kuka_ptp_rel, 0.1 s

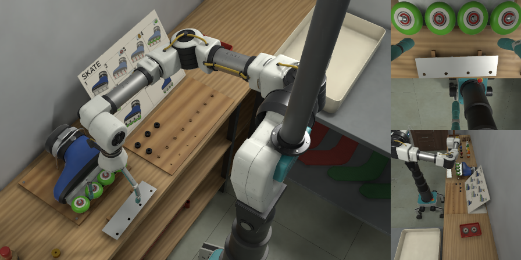R joints 77 10 -92 91 -104 86 23, 421 121 121, 2 0 -100, -51 -86 -1, 150, tips 0 -81 199, 71 41 200, -70 40 200. Torso joints 444. Base. Camera -178 689 1487, 30 -52 -80, -84 -55 4

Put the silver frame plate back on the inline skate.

PTP_REL {A1 0.00, A2 0.06, A3 -0.23, A4 0.89, A5 -0.71, A6 -0.12, A7 1.23}
GRIP(130.3)
SET_thumb({thumb_x 0.0, thumb_y 3.4, thumb_z -0.2})
SET_index({index_x -2.4, index_y -2.1, index_z -0.1})
SET_middle({middle_x 2.5, middle_y -1.4, middle_z -0.1})
